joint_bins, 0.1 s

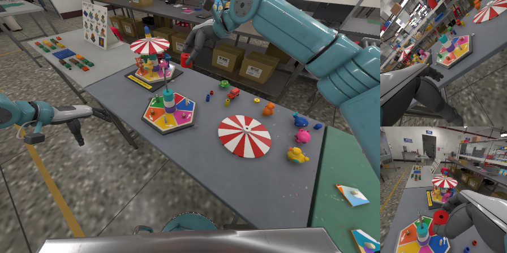R joints 101 23 -72 73 86 -58 48, 643 -6 274, -14 56 -82, 97 23 0, 32, tips 15 22 124, 22 69 125, 4 69 125. L joints 34 84 -26 124 79 -54 8, 452 331 110, 0 0 -100, -87 50 0, 96, tips 15 12 123, 21 -106 124, 4 -106 125. Torso joints 238. Base. Camera 172 -2 484, 61 -2 -79, -3 -100 0

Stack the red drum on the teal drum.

129 117 127 121 124 129 132 45 128 128 128 128 128 128 128 128 128 128 128 128 128 128 128 128 255 128 128 128 128 128 128 128 128 128 128 128 128 128
